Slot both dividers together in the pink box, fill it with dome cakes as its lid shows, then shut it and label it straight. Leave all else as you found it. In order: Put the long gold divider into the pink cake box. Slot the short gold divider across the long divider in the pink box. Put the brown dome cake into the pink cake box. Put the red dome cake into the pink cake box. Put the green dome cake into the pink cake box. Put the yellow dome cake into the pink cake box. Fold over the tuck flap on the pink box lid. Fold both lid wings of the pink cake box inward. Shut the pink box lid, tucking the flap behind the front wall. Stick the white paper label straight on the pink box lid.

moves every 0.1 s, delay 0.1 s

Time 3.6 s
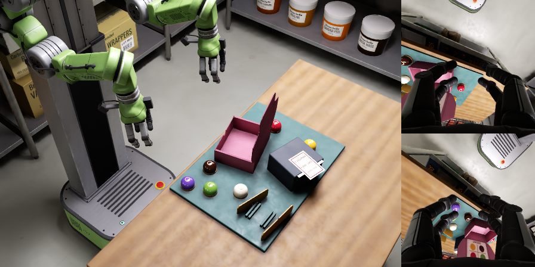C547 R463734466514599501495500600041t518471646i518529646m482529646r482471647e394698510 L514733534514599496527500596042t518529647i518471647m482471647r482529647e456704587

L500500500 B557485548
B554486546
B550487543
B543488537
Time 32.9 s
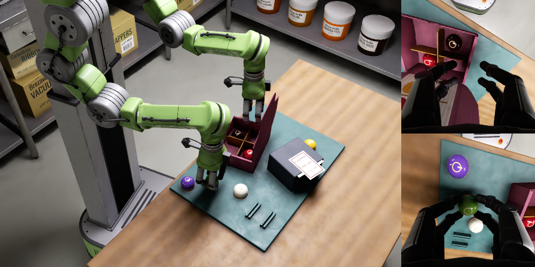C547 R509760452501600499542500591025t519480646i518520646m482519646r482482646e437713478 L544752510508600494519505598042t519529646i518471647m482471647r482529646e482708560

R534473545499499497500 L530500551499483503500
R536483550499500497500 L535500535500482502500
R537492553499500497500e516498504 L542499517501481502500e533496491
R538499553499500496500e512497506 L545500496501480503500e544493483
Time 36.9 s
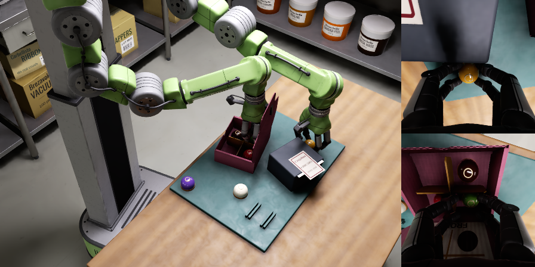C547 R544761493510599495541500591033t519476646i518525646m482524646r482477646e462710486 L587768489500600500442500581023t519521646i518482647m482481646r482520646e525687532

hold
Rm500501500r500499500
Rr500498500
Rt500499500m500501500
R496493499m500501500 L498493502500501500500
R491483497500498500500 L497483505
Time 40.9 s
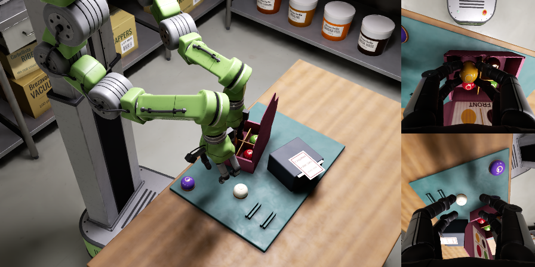C547 R514741444512599508442500581042t519471646i518529647m482529646r482471646e441701474 L524757485500600500541500591021t519520646i518483646m482482646r482519646e483703550

L499510501
L499509501i500501500
L499506501t500499500m500501500r500499500
L499503501t500501500i500499500m500499500r500501500
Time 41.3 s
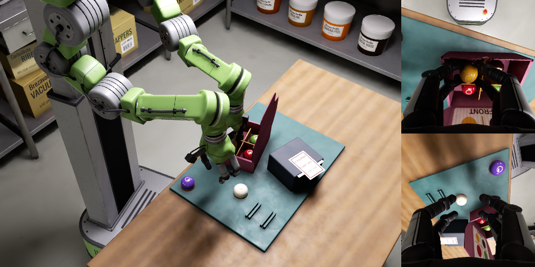C547 R514741444512599508442500581042t519471646i518529647m482529646r482471646e441701474 L524761485500600500541500591021t519520646i518483646m482482646r482519646e483705550

L499501501t500502500i500499500m500498500r500502500
Lt500503500i500498500m500498500r500503500
Lt500503500i500497500m500497500r500503500
Li500494500m500495500r500503500
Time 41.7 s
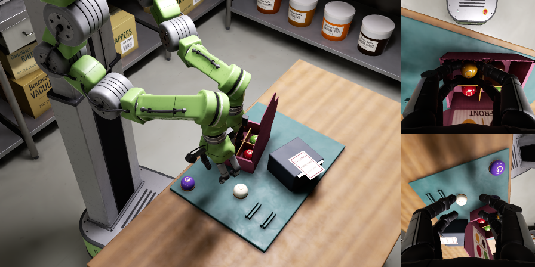C547 R514741444512599508442500581042t519471646i518529647m482529646r482471646e441701474 L523761485500600500541500591025t519522646i518481647m482480646r482521646e483705550

L500498501r500503500
L501489502499502500500t500501500
R500498502t500501500i500497500m500498500r500502500 L502480504499506499500t500499500i500499500m500500501r500499500
R503491508498497499500t500507500i500492500m500492500r500508500 L504476509498514499500t500498500i500506499m500505499r500495499
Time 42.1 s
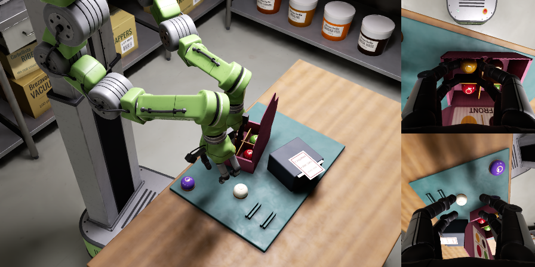C547 R514741444511599508442500581042t519471646i518529647m482529646r482471646e441701474 L524759485500600499543501590032t519524646i518476647m482476646r482524646e483704550

R508482516496494497500t500511500i500488500m500489500r500512500 L507479516496523499500t500499500i500501500m500501500r500499500
R514471526493490495500t500511500i500489500m500489500r500512500 L511485524494532498500t500498500i500505499m500505499r500496499
R518462534490488493500t500501500i500497499m500498499r500502499 L512491529493539497500t500500501i500498500m500498500r500502500
R521457539489486492500t500502500i500495499m500496499r500504499 L513495532493542497500
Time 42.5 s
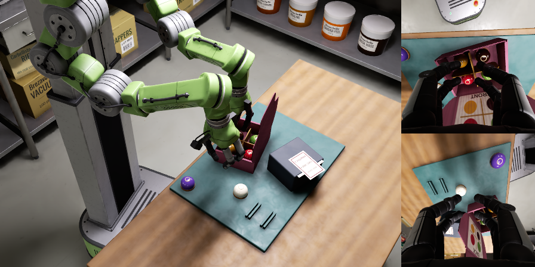C547 R518733451516599502434509575020t519482646i518518647m482518646r482482647e441699476 L528751492501600492573504569027t519522646i518479646m482479646r482521646e482704555

R523456540489485492500t500503500i500498500m500497500r500503500 L513497532494542497500r500502501
R526459540489485493500t500503500i500496500m500497500r500504500 L513499530493542497500
R529465538489485493500i500497499m500497499r500503499 L514501529493542497500
R534476535490486493500i500501500m500501500r500499500 L515504526493541497500
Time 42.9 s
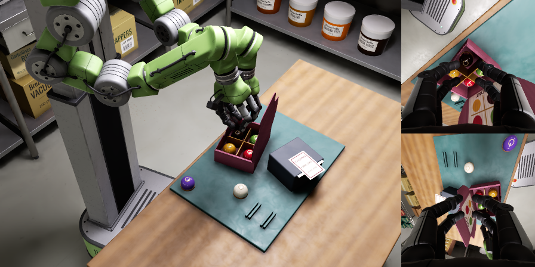C547 R529716467527596490422528557015t519484646i518515646m482516646r482485646e444694479 L533750504497598482599505515029t519523647i518477646m482477646r482523647e479708563

R537487531491488494500t500502499i500497499m500498499r500503499 L516507522494539497500
R534498525493491496500t500501500i500501501m500501501r500499501 L515510515495532497500
R526503517496494497500i500499500m500499500r500501500 L513510509496523498500
R514503509498496498500t500501500i500498500m500498500r500501500 L507506504498513499500
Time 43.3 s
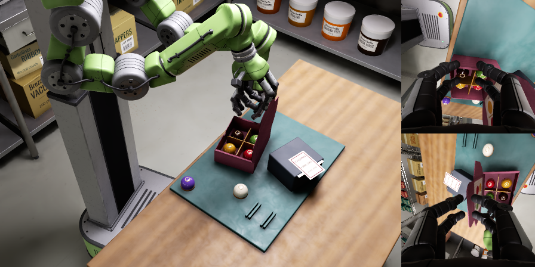C547 R544711478535592483417539540013t519485646i518514646m482515646r482486646e454692483 L540754512490597477594501465030t519523647i518477646m482477646r482523647e481711565

Rt500500501i500501501m500500501r500499501e504508501 Le503505499
R498500500500500499500t500501500i500498500m500498500r500502500
Rt500502499i500497499r500503499
Rt500500501i500501500m500501500r500499500
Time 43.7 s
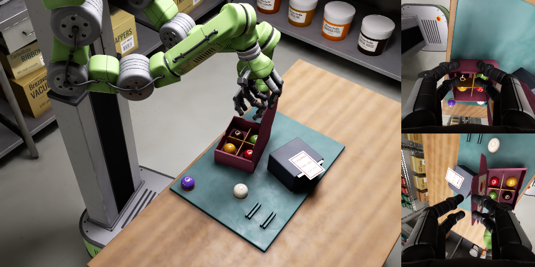C547 R546712480537591483417540537012t519485646i518513646m482514646r482486646e457693484 L541754513489597476591500458030t519523647i518477646m482477646r482523647e482713564

Rt500499501m500501501
Rt500499501i500503501
R499500499 L500500500
hold
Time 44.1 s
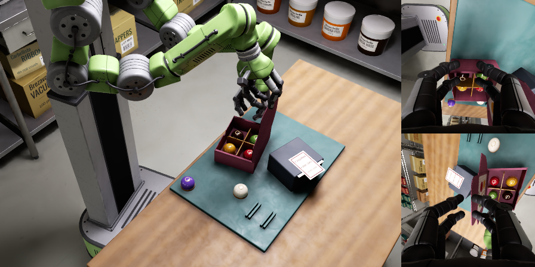C547 R546712480537591483417540538013t519485647i518514646m482515647r482485646e457693484 L541755513489597476591500459030t519523647i518477646m482477646r482523647e482713564

R498500499 L499499499
hold
hold
hold
R500506500 L500506501
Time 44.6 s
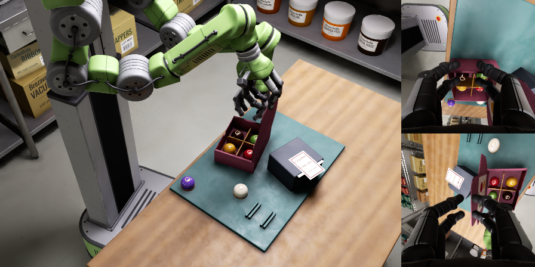C547 R546712479537591483417540538013t519485647i518514647m482515647r482485646e457694484 L541754512489597476591500459030t519523647i518477646m482477646r482523647e483713564

R500513500 L500512501
R500516500 L499512501
R499514501t500503500i500497500m500497500r500502500 L499507501
R499508500500501499500t500505500i500495500m500494500r500504500 L499505501
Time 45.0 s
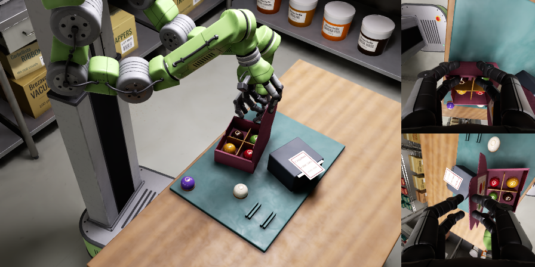C547 R547717479537592483417540538013t519485647i518514647m482515647r482485646e456696484 L541758512489596476591500459030t519523647i518477646m482477646r482522646e482714564

R499504500t500505500 L498506501
R500501500t500505500i500495500m500494500r500504500 L498507501m500501501r500501501
Rt500505500i500495500m500494500r500504500
Rt500506500i500495500r500504501 Lr500501501
